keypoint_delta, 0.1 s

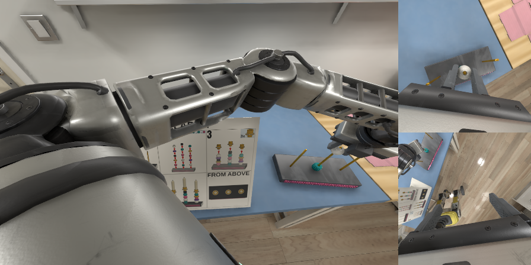R 437 -6 -76, 0 100 0, 72 0 -70, 110. L 437 363 262, 24 91 34, 81 1 -58, 30. Base. Head 44 48. Camera 517, 0 74 67, 100 0 0

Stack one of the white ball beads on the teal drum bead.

R500500500 L500541500492500506508500494 B500500500 E500500
